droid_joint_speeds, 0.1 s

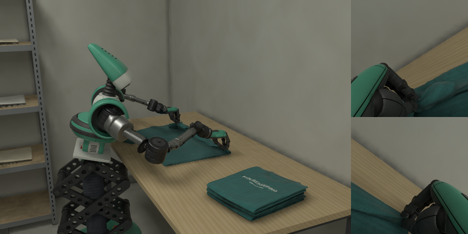R joints 73 45 -66 100 -156 48 -126, 686 -126 42, 42 10 -90, 89 18 43, 0, tips 14 38 124, 21 50 126, 5 50 125, -12 47 122, -28 49 109. L joints 80 81 -76 140 17 -82 90, 514 302 77, 39 17 -91, -82 -38 -42, 0, tips 14 -38 125, 22 -50 126, 5 -50 126, -12 -47 122, -28 -49 109. Torso joints 153. Base. Camera 92 -1896 707, 18 95 -26, 98 -19 -2

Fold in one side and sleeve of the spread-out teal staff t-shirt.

[-0.07, 0.04, 0.00, 0.08, -0.10, 0.00, 0.08, 1.00, 0.000, 0.000, 0.000, 0.000, 0.000, 0.000, 0.000, 0.000, 0.000, 0.000, 0.000, 0.000, 0.000, 0.000, 0.000, -0.15, -0.02, -0.10, 0.11, -0.23, -0.16, 0.22, 1.00, 0.000, 0.000, 0.000, 0.000, 0.000, 0.000, 0.000, 0.000, 0.000, 0.000, 0.000, 0.000, 0.000, 0.000, 0.000, 0.000, 0.000, 0.000, 0.00]
